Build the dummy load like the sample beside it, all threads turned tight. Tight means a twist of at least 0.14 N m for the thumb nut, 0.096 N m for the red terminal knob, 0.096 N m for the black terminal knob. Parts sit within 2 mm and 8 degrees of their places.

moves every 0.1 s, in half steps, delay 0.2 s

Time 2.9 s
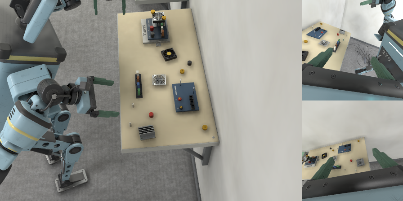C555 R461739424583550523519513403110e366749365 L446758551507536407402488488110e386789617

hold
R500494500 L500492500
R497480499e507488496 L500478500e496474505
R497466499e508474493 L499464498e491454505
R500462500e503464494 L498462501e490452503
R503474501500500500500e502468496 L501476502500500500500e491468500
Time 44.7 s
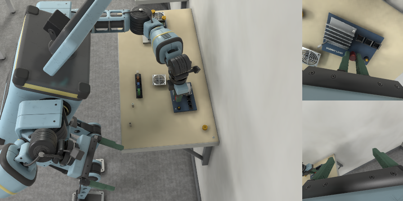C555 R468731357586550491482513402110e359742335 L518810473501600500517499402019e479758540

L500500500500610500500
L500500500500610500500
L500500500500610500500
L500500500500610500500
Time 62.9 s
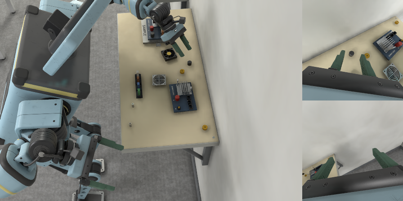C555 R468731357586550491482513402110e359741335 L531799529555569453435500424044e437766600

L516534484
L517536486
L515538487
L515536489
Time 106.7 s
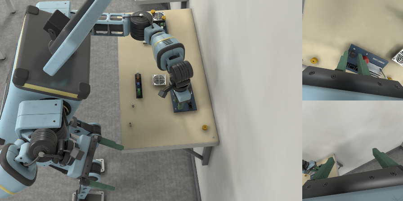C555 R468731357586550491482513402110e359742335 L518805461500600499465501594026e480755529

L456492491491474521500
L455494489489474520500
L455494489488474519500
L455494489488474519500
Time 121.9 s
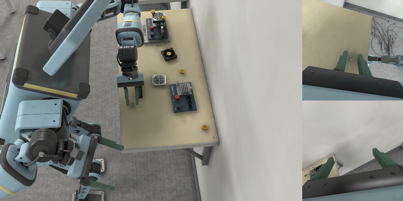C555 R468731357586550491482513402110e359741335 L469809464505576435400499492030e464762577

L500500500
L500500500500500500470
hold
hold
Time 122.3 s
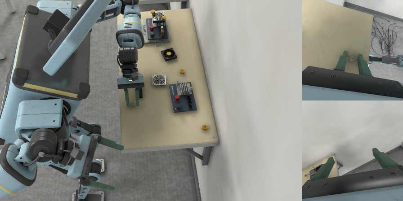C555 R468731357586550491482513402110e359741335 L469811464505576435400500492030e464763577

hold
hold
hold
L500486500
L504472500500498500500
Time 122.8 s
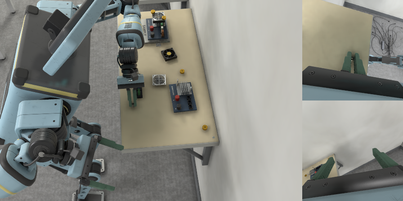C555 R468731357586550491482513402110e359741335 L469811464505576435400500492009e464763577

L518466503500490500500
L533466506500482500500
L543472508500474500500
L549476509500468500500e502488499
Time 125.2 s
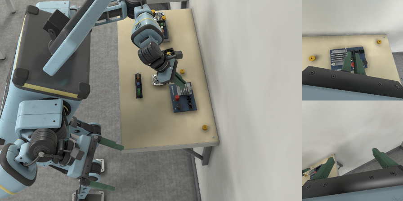C555 R468731357586550491482513402110e359742335 L524792476563576486479499402009e474754560

hold
hold
L509502504
L520504507
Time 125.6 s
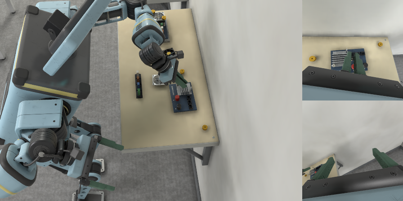C555 R468731357586550491482513402110e359742335 L525792476564576487481499402009e475754559

L527504510e500494500
L529504511
L527504510
L524506509
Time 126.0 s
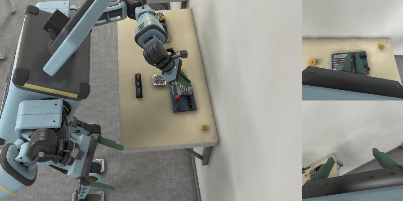C555 R468731357586550491482513402110e359742335 L531792478564576487481499402009e474753560

L517506506
L509506504
L504506502
L501508502
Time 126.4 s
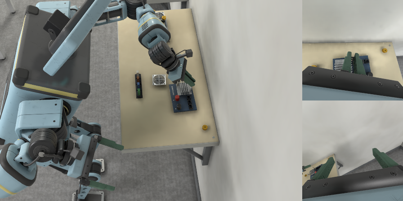C555 R468731357586550491482513402110e359742335 L534794480564576487481499402009e474754560

L500512500
L499512498
L499508498
L500502500
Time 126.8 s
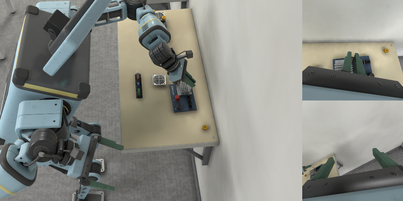C555 R468731357586550491482513402110e359742335 L535796480564576487481499402009e474755560

hold
hold
L500510500
L500518500
L500514500
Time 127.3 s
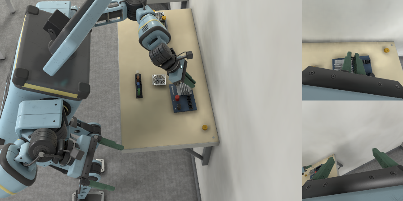C555 R468731357586550491482513402110e359742335 L535796480564576487481499402009e474756560

hold
hold
L500522500
L500540500
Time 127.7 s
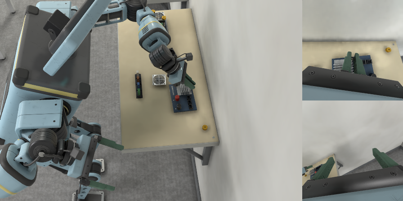C555 R468731357586550491482513402110e359742335 L535799480564576487481499402009e474757560

L500536500
L500522500
L500514500
L500506500501500502510
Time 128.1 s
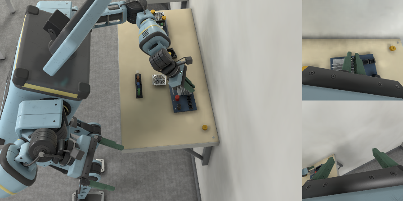C555 R468731357586550491482513402110e359742335 L535805480564576487481499402009e474761560

L500502500501500502508
hold
hold
hold
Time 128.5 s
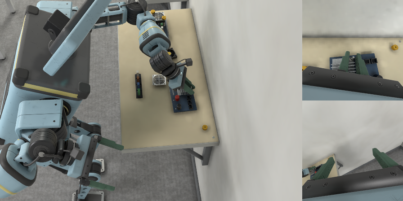C555 R468731357586550491482513402110e359742335 L535807480563577487481500402017e474762559

hold
L494488501
L488474502e499480507
L481458506
L475452512499498498540
L469454534501490497540
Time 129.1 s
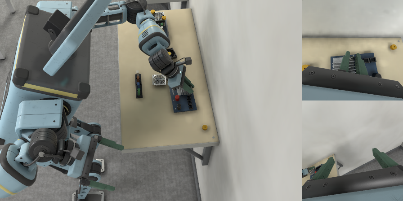C555 R468731357586550491482513402110e359742335 L533804480563577487481500402017e474760560

L464462562501484497540
L460474580500480496540e469484559
L461486589500476496532e464490562
L461498593500474496500e461498557
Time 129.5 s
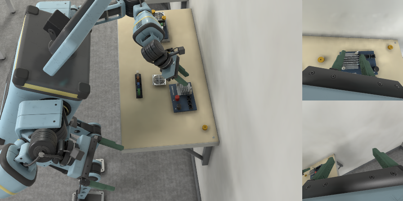C555 R468731357586550491482513402110e359742335 L527794488565575492488500401048e471755567

L463504592500474496500e456502560
L463508592501474497500
L463512592502474496500
L464518590502476496500
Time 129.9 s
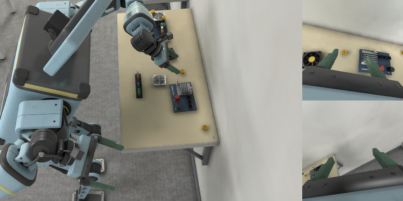C555 R468731357586550491482513402110e359742335 L518793508568573504506499400080e462754581

L467518583501478497500
L472518571501480497500e455504537
L475518558501484497500e461500529
L482516540501488497500
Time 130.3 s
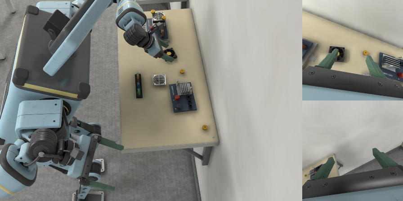C555 R468731357586550491482513402110e359742335 L510796528568571517524499403080e450757593

L488512528502492499500
L495506515502496499500
hold
hold
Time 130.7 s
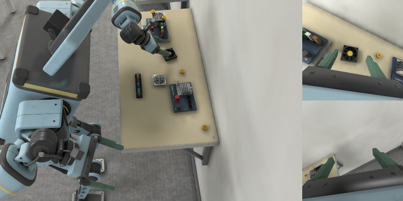C555 R468731357586550491482513402110e359742335 L506800537568570523534499406080e444758598

hold
L506512503
L515526505
L520534507
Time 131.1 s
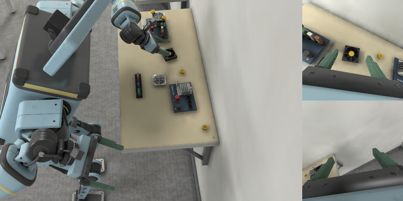C555 R468731357586550491482513402110e359742335 L506800538568569524534499406080e443758598

L520538507
L519536505
L516534504
L511526503
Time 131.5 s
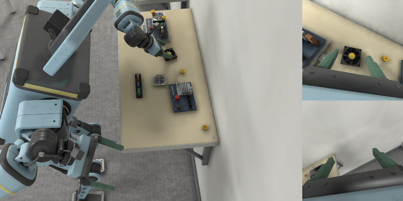C555 R468731357586550491482513402110e359742335 L510808540568570524534499406080e443761597

L505518501
L503508501
hold
hold
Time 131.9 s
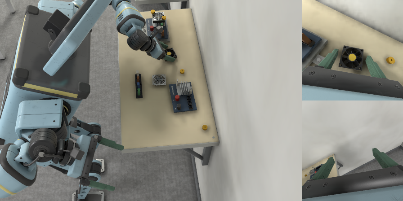C555 R468731357586550491482513402110e359742335 L512813540568569524534499406080e443764597

L500500500500500500460
L500500500500500500460
L500500500500500500460
L500500500500500500460
L500500500500500500490
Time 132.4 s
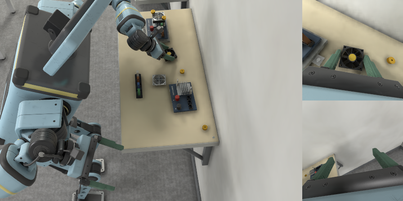C555 R468731357586550491482513402110e359742335 L512813540568569524534499406060e443764597

L500500500500500500490
L500500500500500500490
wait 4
L500486500
L500472496e506482499
L501462477500502500500
L501458453500506500500
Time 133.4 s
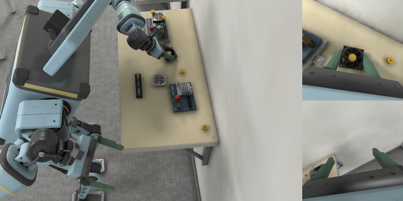C555 R468731357586550491482513402110e359742335 L512811540568569524534499406059e443763597

L503458432500510500500
L504462415500512500500
L503466404500514500500e563486441
L504470401500514500500e563482437
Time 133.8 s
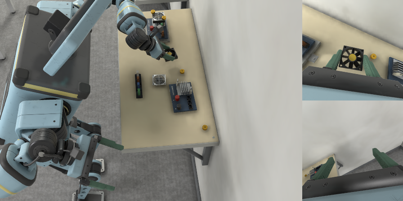C555 R468731357586550491482513402110e359742335 L513802528569569520529499404059e450760592

L502474402500514500500
L501480405500514500500
L503484416500512500500
L503490432499510498500
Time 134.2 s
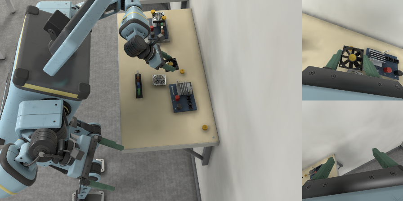C555 R468731357586550491482513402110e359742335 L513796507571569513518500402059e464758579

L502494451499508498500
L501498465500506500500
L499500482e507494484
hold
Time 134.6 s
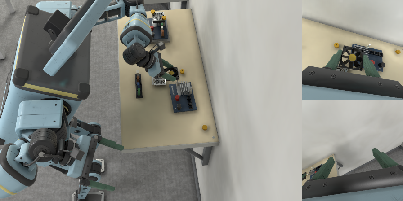C555 R468731357586550491482513402110e359742335 L513794493572569508511500401059e471758567

L500500500
hold
L503500501
L511500496
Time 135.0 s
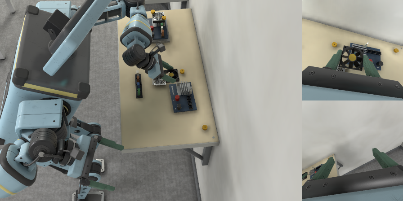C555 R468731357586550491482513402110e359742335 L513794492572569508511500401059e472757565

L523502492
L530504488
L533504486
L533504486
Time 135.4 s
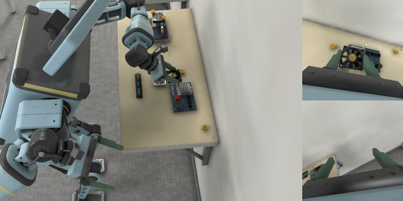C555 R468731357586550491482513402110e359742335 L517794490572569508511500401059e472757564

L533504486
L528506489
L522506490
L515504494
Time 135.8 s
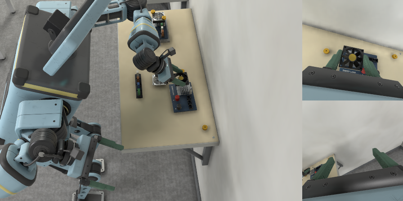C555 R468731357586550491482513402110e359742335 L524795487572569508511500401059e474758560

L509502495
L505506497
L502510499
L500510500
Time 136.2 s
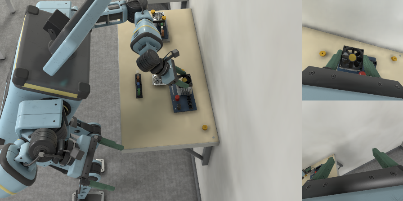C555 R468731357586550491482513402110e359742335 L527796486572569508511500401059e475758558

L500510500
hold
hold
L498500501
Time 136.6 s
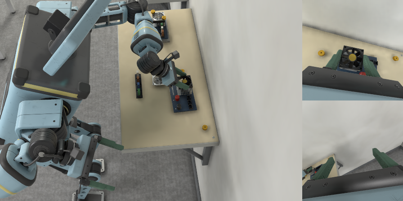C555 R468731357586550491482513402110e359742335 L527798486572569508511500401059e475760558

hold
L500502500
L500504500
L500506500
L498510501
L498514501e500500500
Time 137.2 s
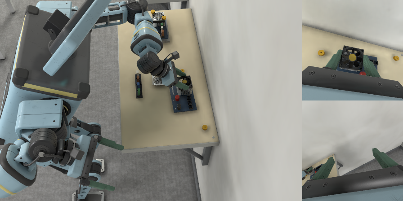C555 R468731357586550491482513402110e359742335 L527799486572569508511500401059e475760558

L500510500
hold
hold
L501506502
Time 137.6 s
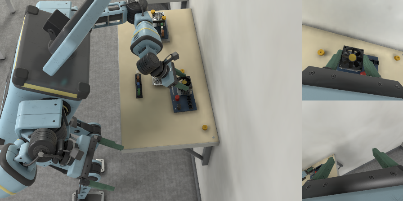C555 R467731357586550491482513402110e359742335 L527800486573568508511500401059e475760558

L501504502
L501502502
hold
L502502499
hold
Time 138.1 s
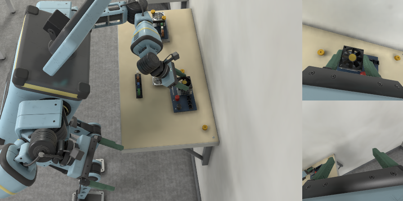C555 R468731357586550491482513402110e359742335 L527800486572569508511500401059e475760558

L499500498
L497500499
hold
L498500501
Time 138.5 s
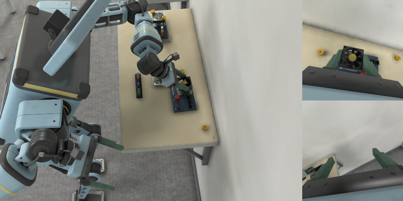C555 R468731357586550491482513402110e359742335 L527800486572569508511500401059e475760558

hold
L499500503
hold
L501500502
L500502500
L500506500
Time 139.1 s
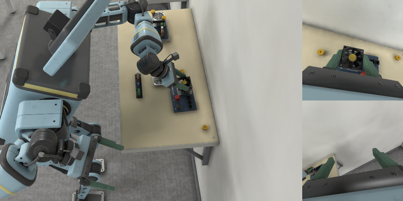C555 R468731357586550491482513402110e359742335 L527800486572569507510500401059e474760558

hold
hold
hold
L500508500
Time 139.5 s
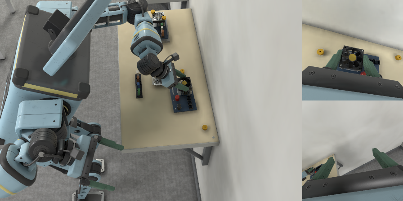C555 R468731357586550491482513402110e359742335 L527801486572569507511500401059e474760558

L500514500
L500512500
L500506500500500500510
L500502500500500500509
hold
